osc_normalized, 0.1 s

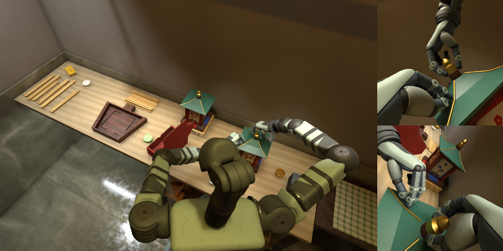R 533 -325 236, -2 3 -100, 85 53 0, 22, tips 10 23 104, 20 57 105, 6 58 105, -9 34 54. L 527 -258 191, 16 -78 -61, -54 44 -71, 0, tips 14 -39 103, 21 -44 106, 5 -41 106, -8 -35 51. Base. Camera -133 113 1204, 61 -6 -79, -6 -100 3

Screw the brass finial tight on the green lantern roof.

[0.000, 0.000, 0.000, 0.005, 0.000, -0.006, 0.41, 0.000, -0.009, 0.002, 0.000, 0.010, 0.003, 0.000, 0.007, 0.002, 0.000, 0.000, 0.000, 0.000, 0.000, 0.000, 0.000, 0.000, 0.000, 1.00, 0.000, 0.000, 0.000, 0.000, 0.000, 0.000, 0.000, 0.000, 0.000, 0.000, 0.000, 0.000, 0.000, 0.000, 0.000]
